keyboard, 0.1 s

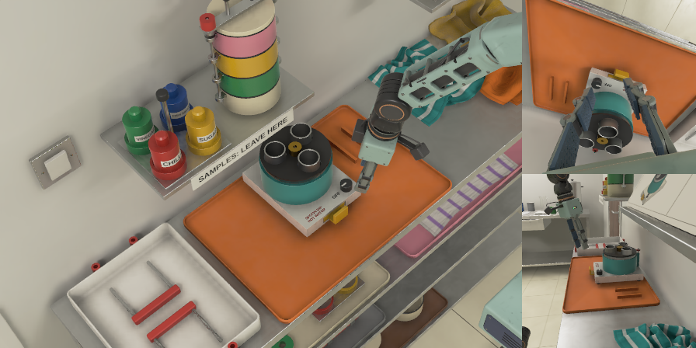R 122 1285 1008, -15 97 17, -28 13 -95, 50. Base. Camera 1474, -6 78 62, 100 7 0

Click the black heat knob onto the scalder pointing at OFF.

> d1 r3 s3 e1
